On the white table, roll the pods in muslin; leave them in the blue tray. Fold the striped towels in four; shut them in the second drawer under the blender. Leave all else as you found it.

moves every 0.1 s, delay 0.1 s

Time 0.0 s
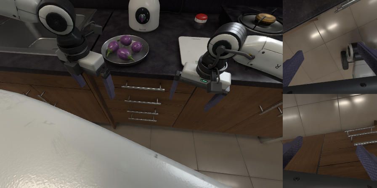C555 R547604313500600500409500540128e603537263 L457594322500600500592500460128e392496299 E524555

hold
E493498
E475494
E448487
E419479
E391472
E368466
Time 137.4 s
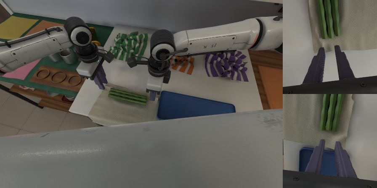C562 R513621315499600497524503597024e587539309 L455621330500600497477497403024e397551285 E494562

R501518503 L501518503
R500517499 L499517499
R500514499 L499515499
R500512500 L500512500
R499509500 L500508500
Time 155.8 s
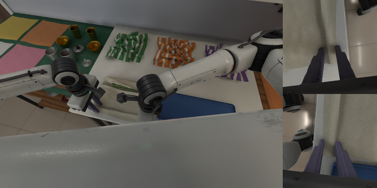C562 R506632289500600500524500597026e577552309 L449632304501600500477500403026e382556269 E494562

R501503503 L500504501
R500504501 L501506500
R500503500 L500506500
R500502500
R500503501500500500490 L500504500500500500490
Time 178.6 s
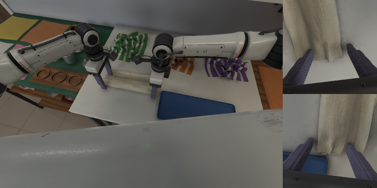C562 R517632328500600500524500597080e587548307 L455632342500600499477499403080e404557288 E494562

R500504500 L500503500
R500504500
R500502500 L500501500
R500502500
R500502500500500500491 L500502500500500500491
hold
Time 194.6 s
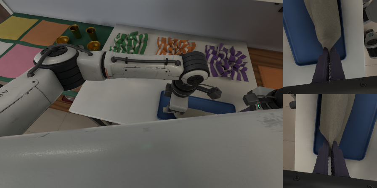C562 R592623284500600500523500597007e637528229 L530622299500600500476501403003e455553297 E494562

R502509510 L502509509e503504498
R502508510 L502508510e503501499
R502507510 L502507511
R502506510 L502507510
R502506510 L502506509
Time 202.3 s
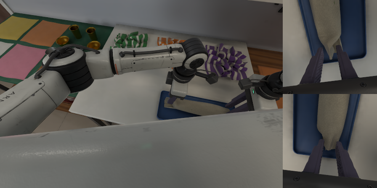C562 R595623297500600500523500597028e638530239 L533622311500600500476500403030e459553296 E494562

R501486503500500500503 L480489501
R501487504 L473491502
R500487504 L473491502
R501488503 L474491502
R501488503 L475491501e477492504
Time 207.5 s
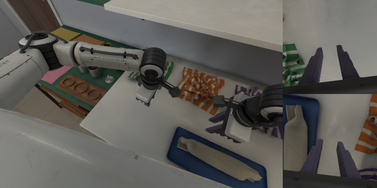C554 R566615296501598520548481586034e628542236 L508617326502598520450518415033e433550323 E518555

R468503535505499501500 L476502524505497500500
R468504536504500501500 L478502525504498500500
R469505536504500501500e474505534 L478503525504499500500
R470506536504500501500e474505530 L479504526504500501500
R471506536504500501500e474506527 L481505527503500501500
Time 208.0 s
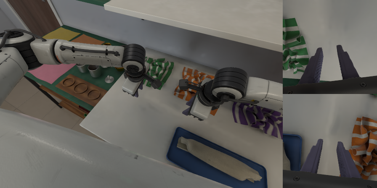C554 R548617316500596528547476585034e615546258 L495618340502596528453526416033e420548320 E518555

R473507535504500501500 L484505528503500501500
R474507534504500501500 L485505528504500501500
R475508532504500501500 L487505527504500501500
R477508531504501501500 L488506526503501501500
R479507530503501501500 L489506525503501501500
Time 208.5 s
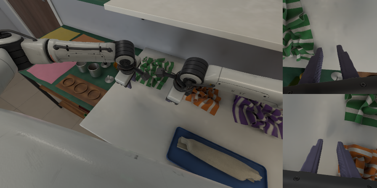C554 R533621335499594534548471583034e599550272 L486621355500594534452530417033e413548319 E518555

R481507529503500500500 L490505524503500501500
R482507526503500500500 L491504523502500501500
R484506523503500501500 L493504521502500501500
R486505521 L494504519502500500500
R488504519502500500500 L495503516502500500500
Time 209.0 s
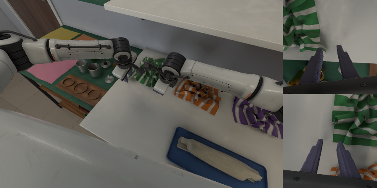C554 R523625350498593538549468581034e585553279 L481624368498593538451532419033e413548318 E518555

R493502511502500500500 L496502509
R498501503
hold
hold
R501500502498500502500 L501500504498500501500
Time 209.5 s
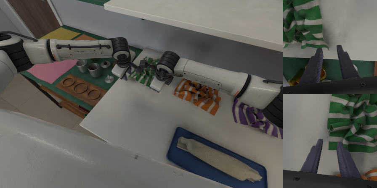C554 R521626354498592539549466581034e580553281 L480625371498592539451533419033e412548318 E518555

R503501504496499503497 L503500507496499502497
R505503505494498503500 L505501509495499503500
R504503505493498503500 L505503510494499504500
R503504506492498504500 L504505509492498504500
R504505506492498504497 L504506508492498504500
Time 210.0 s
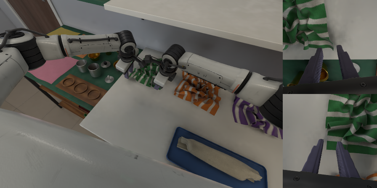C554 R522627356492595529548478585031e578553281 L482626376492595530451523416031e420548321 E518555

R504506505492498505500 L503507507492498505500
R503506505492498504500 L502507506493498504500
R503507505493499503500 L501508505494498504500
R502507504494499503500 L501510504494499503500
R502508502495499503500 L501510502495499503497
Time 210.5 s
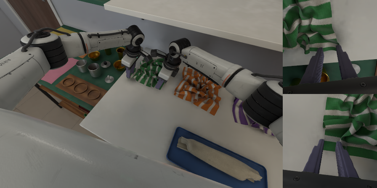C554 R524631359484598514547495588028e570554283 L483630379484598515453506412030e435549323 E518555

R501506501497499502500 L500508501496499502500
R500503501 L500505500
R501501501499500500500
hold
hold
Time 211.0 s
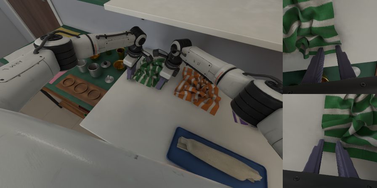C554 R525633359481598509546501589028e564554284 L483633379482598510454500411027e442551323 E518555

hold
R500500500
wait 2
R500501501 L499501499
R501501502 L497502497
R500502502 L497504497
R500503501 L498506499
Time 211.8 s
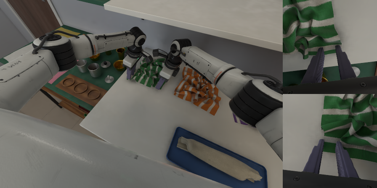C554 R525633360481598509546500589028e563554284 L483633379482598510454500411027e440551323 E518555

R500504500 L500506500
L499506500
R500504500500500500494 L499506500500500501492
hold
L500505500
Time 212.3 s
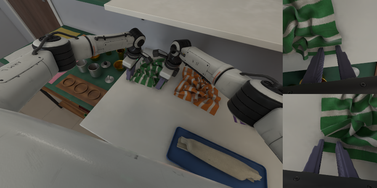C554 R525634361481598510546499589028e562555284 L482634379481598510454500411027e441552323 E518555

hold
hold
hold
R500504499499500500495 L500504500500500500495
hold
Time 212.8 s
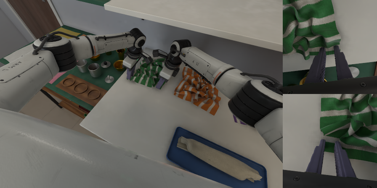C554 R525634361481598510546499589022e562555284 L482634379481598510454500411020e441552323 E518555

hold
hold
R500503499499500500494 L500505500500500500495
R500504499
hold
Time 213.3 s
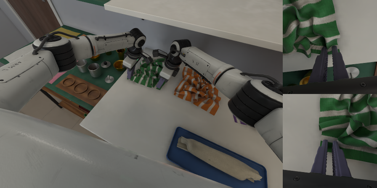C554 R525634361482598510546499589011e562554284 L482634379481598510454501411011e441552323 E518555

L500504500
R500504499499500501496 L500504500499500500495
hold
R500504499499500500500
L499505500
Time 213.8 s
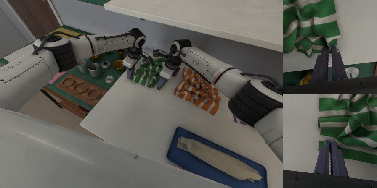C554 R525634361481598510546499589005e562554284 L482634379481598510454500411008e441552323 E518555

R500503499499500500495
L500504500500500500500
R499504499
L499505500
hold
hold
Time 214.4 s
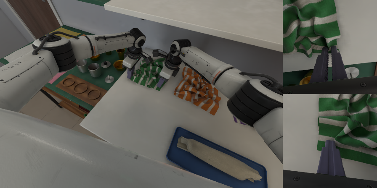C554 R525634361481598510546499589000e562554284 L482634379481598510454500411008e440552323 E518555

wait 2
R499503496
R498503493
R497504492
R497504490
R496503488
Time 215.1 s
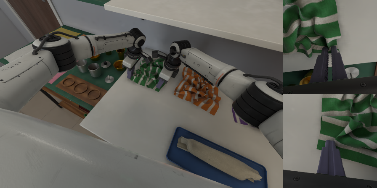C554 R524634358481598510546499589000e565555284 L482634379481598510454500411008e440552323 E518555

R496503488
R496504489
R497503489
R498503490
R498503492498500500510
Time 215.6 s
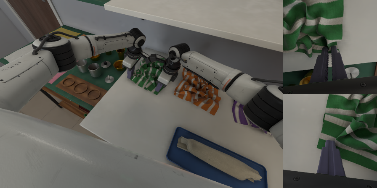C554 R522634353481598510546499589000e572557282 L482634379482598510454500411008e440552323 E518555

R499502495498500499506
R499500498498500497508
R500498499498500496500
R500497499498500496523
R500498500497500495500
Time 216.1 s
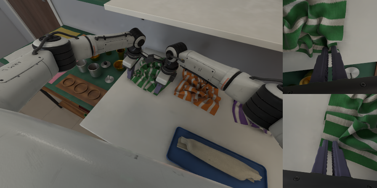C554 R521633351486599507546500589020e571556282 L482634379481598510454500411008e440552323 E518555

R500500500496500494513
R499501500497499495500
R500501500498500495500
hold
hold
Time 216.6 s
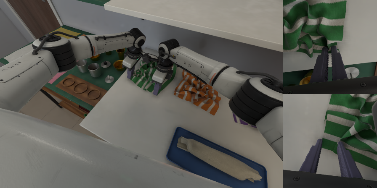C554 R521633350495600502546500589036e562553285 L482634379481598510454500411008e440552323 E518555

hold
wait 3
R499501501
hold
R499501500
hold
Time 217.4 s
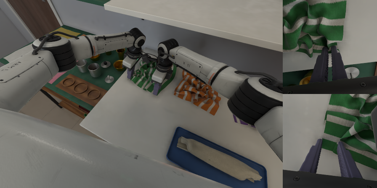C554 R521633350495600502546500589036e561553285 L482634379481598510454500411008e440552323 E518555

hold
R500498501
R500496500500500499496
R500495500501501499500
R500495500502502499492
R500496500
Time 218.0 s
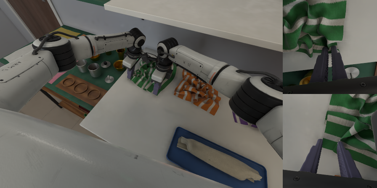C554 R521631350496600503546499589032e562552285 L482634379482598510454500411008e440552323 E518555

R500498500501502499482
R499501500501503499500
R498503499502504500500
R499505498
R500506499
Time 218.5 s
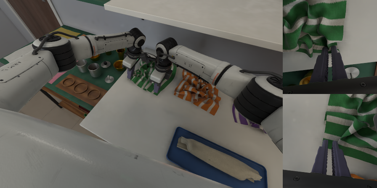C554 R521630350498600507551496586010e565552284 L482634379482598510454500411008e440552323 E518555

R500507501
R499506501
R500504500
R500502500
R500502500
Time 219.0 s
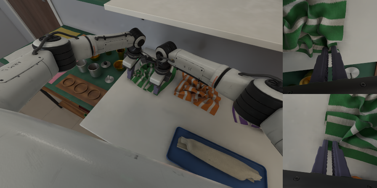C554 R520633349497600507551495586010e565554284 L482634379481598510454500411008e440552323 E518555

R500503501
R500503501
R500503500500500499505
R500502501
R501501503500500500511
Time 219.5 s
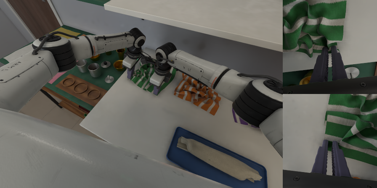C554 R521634349498600507551495586010e564554284 L482634379481598510454500411008e440552323 E518555

R502501503
R502502503499500500506
R502502503
R501501503500500500506
R502501504
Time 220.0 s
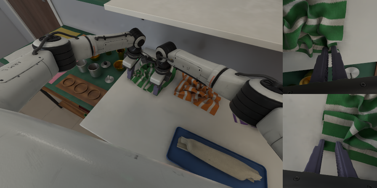C554 R521634351498600506551496586026e563554284 L482634379482598510454500411008e440552323 E518555

R502501504500500500505
hold
R501501503500500500505
R501501504
R501501503
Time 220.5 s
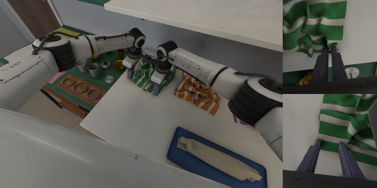C554 R522634352498600506551496586042e562554285 L482634379481598510454500411008e440552323 E518555

R501501502
hold
hold
hold
R500503501499500500500
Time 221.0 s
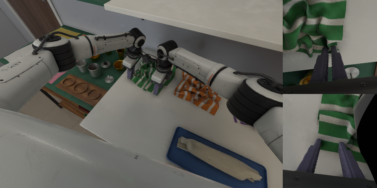C554 R522634353498600506551496586042e561553285 L482634379481598510454500411008e440552323 E518555

R500505501497500501500
R500506500496501501500
hold
hold
hold
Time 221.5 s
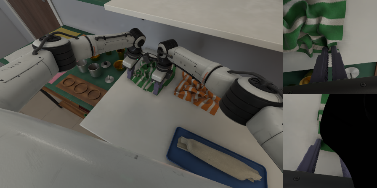C554 R523635353497600502552500585042e556553285 L482634379482598510454501411008e440552323 E518555

R500504500500500500493
hold
R500505500500500500493
hold
R500504500
hold
R500505500500500500495
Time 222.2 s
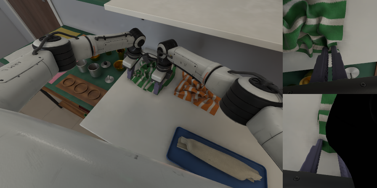C554 R522634353497600502552499586035e557553285 L482634379481598510454501411008e440552323 E518555

hold
hold
R500504500
R500504500499500500494
hold
hold
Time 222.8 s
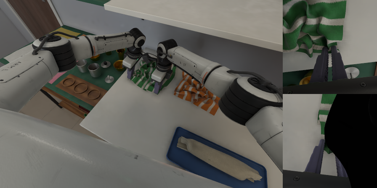C554 R522634353497600502552500586024e556553285 L482634379481598510454501411008e440552323 E518555

hold
R500504499500500501495
hold
hold
hold
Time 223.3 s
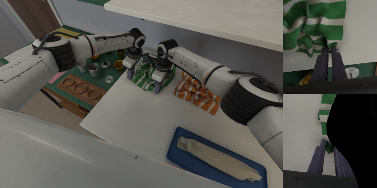C554 R522634353497600502552500586019e557553285 L482634379481598510454500411008e440552323 E518555

R499505499500500500495
hold
hold
hold
R499504499499500500495
hold
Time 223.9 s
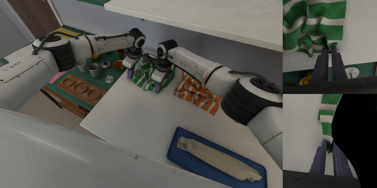C554 R522634353497600503552499586014e557553285 L482634379482598510454501411008e440552323 E518555

hold
hold
R499504499500500501497
hold
R500504499500500500504
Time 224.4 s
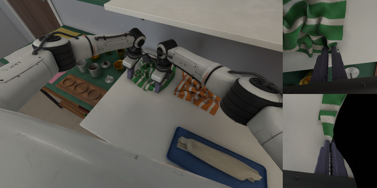C554 R522634352497600502552500586003e557553285 L482634379482598510454501411008e440552323 E518555

hold
R500504499499500500495
hold
hold
hold
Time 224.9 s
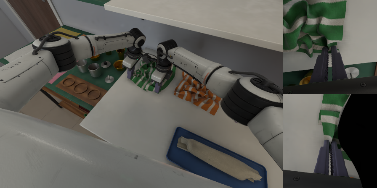C554 R522634352497600502552500586005e557553285 L482634379482598510454501411008e440552323 E518555

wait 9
R499503500500500500500 L500504500500500500500
R500498499502499500500 L499500498501500497500
R500493498505499500500 L499495496503501494500
R500490495506499499500 L497492492504501494500
R500490491506499498500 L496491488504501494500
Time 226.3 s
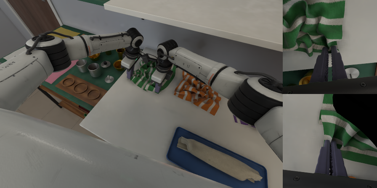C554 R522633351497600506551496586002e563553284 L482633377486598512454505411008e435551322 E518555

R500492485507499498500 L494493483504501494500
R500493478508500498500 L492494478505501493500
R500493472508500498500 L490494474506501492500
R499494468508499497500 L488493472505501492500
R499493468508499497500 L488493471505501492500
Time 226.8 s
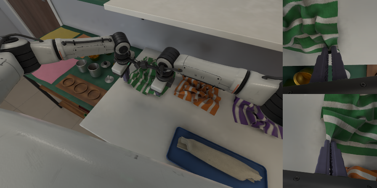C554 R522628342501598521550481585002e580552281 L478629367499597523454520413008e413551318 E518555

R500490469508499497500 L490491471505501492500
R501487472506500499500 L491488473503501493495
R501485476504500500500 L492485478501500495500e477489486
R501490487 L496491488
hold
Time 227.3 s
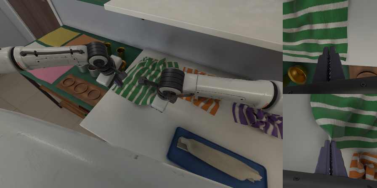C554 R523622326504594535548468582002e590549277 L472622353512594531457533416003e394548307 E518555

hold
hold
hold
R500500500 L500500500
hold
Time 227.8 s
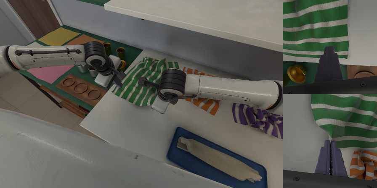C554 R523621325504594534548468582002e590549277 L472622352512595530457532416000e393547307 E518555

L499501500499500500510
L496502501497500501508
L493504503496499502516
L492505503494499502500
L492507503493499503518
L492508503492499503500
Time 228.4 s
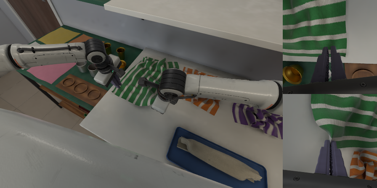C554 R523621325504594534548468582002e590549277 L469623353510597524457526414006e394547308 E518555

L492510502491499503513
L493510502491499503500
L494511502492499503500
L495511502493499503500
L497511500494500503500
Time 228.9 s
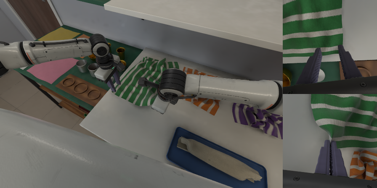C554 R523621325504594534548468582002e590549277 L465629354504600508458509410040e399548311 E518555

L498510500496500503500
L499507500497500502503
L499503500
hold
hold
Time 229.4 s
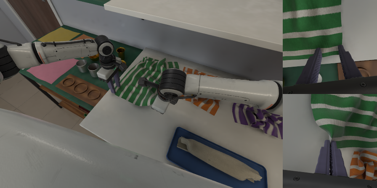C554 R523621325504594534548468582002e590549277 L464633354500600500458500409040e403550313 E518555

hold
hold
hold
L500502500
L500505500
L500507500
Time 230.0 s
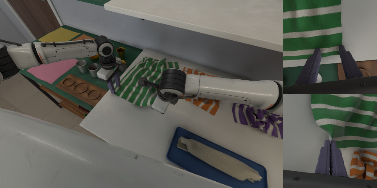C554 R523621325504594534548468582002e590549277 L464634354500600500458500409043e403550313 E518555

L500506500500500500497
L500505500500500500496
L500504500500500500509
L500504500500500500492
L499503499
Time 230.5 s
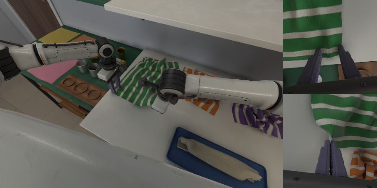C554 R523621325504594534548468582002e590549277 L464635355500600500458500409039e403551313 E518555

hold
hold
L499503499499500500495
hold
hold
